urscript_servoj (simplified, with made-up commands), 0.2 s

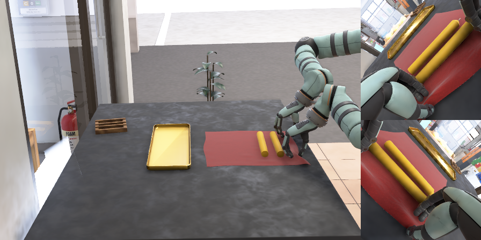R joints 79 46 -79 120 67 -102 128, 474 -69 13, 0 0 -100, 100 0 0, 19, tips 12 21 105, 18 53 105, 4 52 105. L joints 59 43 -57 122 65 -115 116, 474 90 13, 0 0 -100, -100 0 0, 15, tips 12 -24 105, 18 -52 105, 4 -52 105. Torso joints 182. Base. Camera 749 1416 606, 5 -94 -34, -100 -4 -3
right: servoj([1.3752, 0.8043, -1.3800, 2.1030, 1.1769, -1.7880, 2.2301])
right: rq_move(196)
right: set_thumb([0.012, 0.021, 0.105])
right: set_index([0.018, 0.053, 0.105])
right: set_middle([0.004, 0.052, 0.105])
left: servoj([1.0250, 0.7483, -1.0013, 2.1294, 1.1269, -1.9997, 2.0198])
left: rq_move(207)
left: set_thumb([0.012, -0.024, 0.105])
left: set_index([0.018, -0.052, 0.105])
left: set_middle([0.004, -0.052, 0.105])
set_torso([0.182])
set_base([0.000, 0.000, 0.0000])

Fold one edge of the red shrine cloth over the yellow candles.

right: servoj([1.3696, 0.8018, -1.3846, 2.0969, 1.1617, -1.7847, 2.2291])
right: rq_move(237)
right: set_thumb([0.013, 0.030, 0.104])
right: set_index([0.018, 0.048, 0.105])
right: set_middle([0.004, 0.047, 0.105])
left: servoj([1.0219, 0.7467, -1.0056, 2.1242, 1.1165, -1.9939, 2.0159])
left: rq_move(255)
left: set_thumb([0.012, -0.030, 0.105])
left: set_index([0.018, -0.047, 0.105])
left: set_middle([0.004, -0.047, 0.105])
set_base([0.000, 0.000, 0.0001])
